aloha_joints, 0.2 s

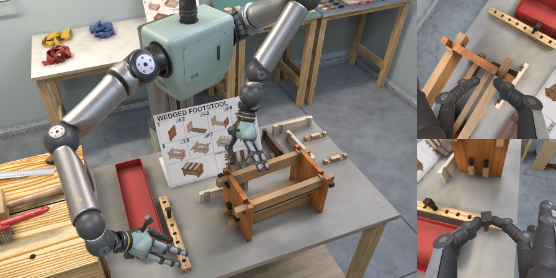R joints 38 77 -52 72 -73 47 85, 447 -451 987, 14 78 -61, 99 -11 9, 11, tips 0 -15 144, 23 88 141, 0 14 146, -23 77 146. L joints 127 4 -128 124 -23 -10 -149, 419 -115 1087, 22 -46 -86, -97 -16 -17, 21, tips 0 20 145, 23 -102 129, 0 -18 147, -23 -102 129. Torso joints 844. Base. Camera 1073 -790 1995, -58 49 -65, 66 75 -3
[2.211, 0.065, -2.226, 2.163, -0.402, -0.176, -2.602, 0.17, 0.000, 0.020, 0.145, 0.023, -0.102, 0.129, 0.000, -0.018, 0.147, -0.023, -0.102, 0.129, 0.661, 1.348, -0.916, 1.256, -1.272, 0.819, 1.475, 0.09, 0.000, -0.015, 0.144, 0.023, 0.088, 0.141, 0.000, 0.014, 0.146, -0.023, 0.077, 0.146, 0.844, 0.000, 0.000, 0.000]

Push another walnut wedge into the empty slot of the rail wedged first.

[2.176, 0.088, -2.194, 2.100, -0.429, -0.077, -2.400, 0.17, 0.000, 0.020, 0.145, 0.023, -0.102, 0.129, 0.000, -0.019, 0.147, -0.023, -0.103, 0.130, 0.902, 1.283, -1.167, 1.107, -1.320, 0.894, 1.128, 0.00, 0.000, -0.003, 0.139, 0.023, 0.088, 0.141, 0.000, -0.005, 0.137, -0.023, 0.076, 0.146, 0.845, 0.000, 0.000, 0.000]
